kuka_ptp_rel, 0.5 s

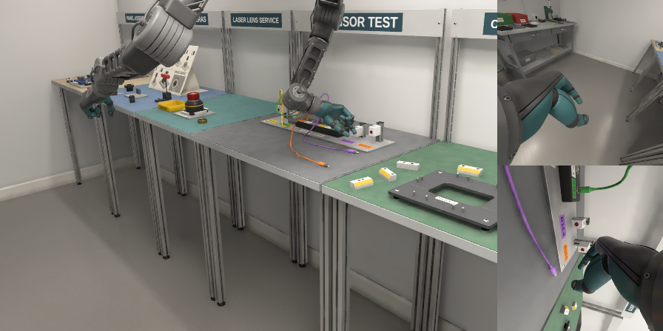R joints 31 34 -114 91 -111 94 -26, 1 -251 73, -81 5 -59, -6 -100 0, 15, tips 15 26 124, 15 68 125, 7 43 74, -10 40 66. L joints -4 45 -18 95 29 -29 70, 533 335 206, 29 -53 -79, -85 -52 4, 15, tips 15 -26 124, 15 -68 125, 7 -44 75, -10 -40 66. Torso joints 674. Base. Camera -776 1165 539, 62 -71 -34, -76 -64 -6

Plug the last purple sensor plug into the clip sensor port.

R: PTP_REL {A1 -2.60, A2 -4.76, A3 -0.30, A4 -10.21, A5 -0.53, A6 -2.71, A7 -4.50}
